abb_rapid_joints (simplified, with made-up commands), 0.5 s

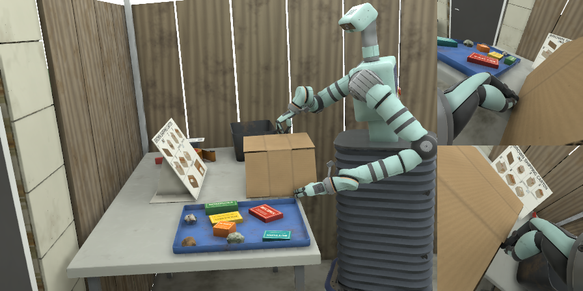R joints 62 17 -59 115 69 -122 109, 401 66 165, 1 0 -100, 94 35 1, 0, tips 9 37 101, 19 36 103, 2 42 106. L joints -42 14 9 117 70 -3 28, 271 385 18, 81 -42 -41, -46 -89 -1, 0, tips 12 -40 102, 18 -42 106, 3 -41 106. Torso joints 262. Base. Camera -132 2003 660, 39 -88 -25, -92 -39 -8
T_ROB_R: MoveAbsJ [61.9,17.4,-58.9,114.5,68.5,-122.5,108.6], v10, fine, tool0;
T_ROB_R: g_MoveTo 0.0;
T_ROB_R: Set_thumb [9.0,36.8,101.1];
T_ROB_R: Set_index [18.9,35.6,103.2];
T_ROB_R: Set_middle [1.7,42.4,106.3];
T_ROB_L: MoveAbsJ [-41.9,13.8,9.0,116.9,69.6,-2.9,28.3], v10, fine, tool0;
T_ROB_L: g_MoveTo 0.0;
T_ROB_L: Set_thumb [11.6,-39.5,102.2];
T_ROB_L: Set_index [18.5,-42.3,105.6];
T_ROB_L: Set_middle [2.8,-41.5,106.5];
Set_torso [261.8];
Set_base [0.0,0.0,0.0];

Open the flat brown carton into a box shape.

T_ROB_R: MoveAbsJ [67.3,3.0,-62.4,103.9,68.6,-127.1,116.2], v200, fine, tool0;
T_ROB_R: Set_thumb [9.6,37.6,101.0];
T_ROB_R: Set_index [21.5,41.6,105.2];
T_ROB_R: Set_middle [2.7,41.9,105.7];
T_ROB_L: MoveAbsJ [-41.6,13.7,8.8,116.7,69.5,-3.2,28.3], v10, fine, tool0;
T_ROB_L: Set_thumb [13.6,-46.5,100.3];
T_ROB_L: Set_index [16.3,-32.5,102.4];
T_ROB_L: Set_middle [3.5,-36.1,103.5];
Set_base [0.0,-0.1,0.0];
